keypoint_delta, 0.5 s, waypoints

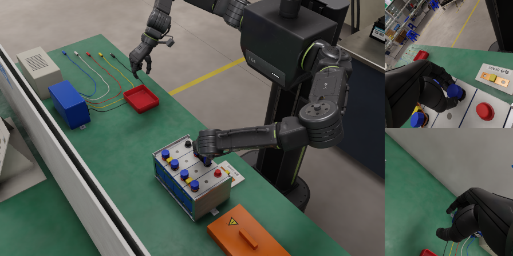R -186 787 1073, 0 100 0, -80 0 -61, 21, tips 13 16 105, 13 62 105, 5 36 62, -9 34 56, -18 33 50. L 49 903 764, 1 100 -3, 17 -3 -98, 19, tips 10 -24 104, 20 -56 105, 5 -54 105, -8 -34 50, -18 -33 45. Base. Camera 1055, 0 71 71, 100 0 0

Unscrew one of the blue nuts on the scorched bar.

R500500499500501501499501502t500500500i500500500m500500499r500500500l500500500 L501499498512501529485499478t507482494i498511497m499509497r500499498l500499498 B500500500
